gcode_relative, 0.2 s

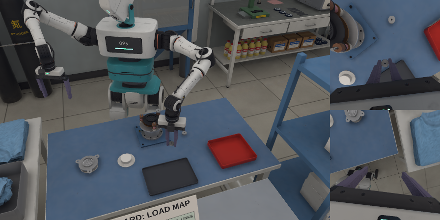R 395 -321 227, 0 0 -100, 0 -100 0, 128. L 529 310 80, -1 0 -100, 5 100 0, 26. Base. Camera 1463 395 1068, -77 -10 -63, -13 99 0

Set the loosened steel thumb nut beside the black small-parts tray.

T2 G91 G1 X1.0 Y1.5 Z-40.4 A0.0 B-0.1 C-21.2 S0.0
